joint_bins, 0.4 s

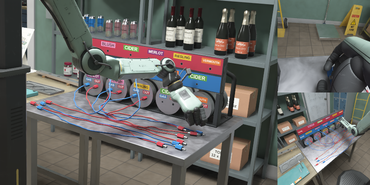R joints 25 22 66 -38 -74 110, 592 -376 33, 35 -16 -92, -51 -86 -5, 12, tips 22 34 129, 23 79 131, 8 53 90, -13 48 80. Torso joints 758. Base. Camera -860 -985 558, 82 51 -25, 54 -84 7

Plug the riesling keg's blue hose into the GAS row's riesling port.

121 147 97 123 100 186 28 128 128 128 128 128 128 128 128 128 128 128 128 128 128 128 128
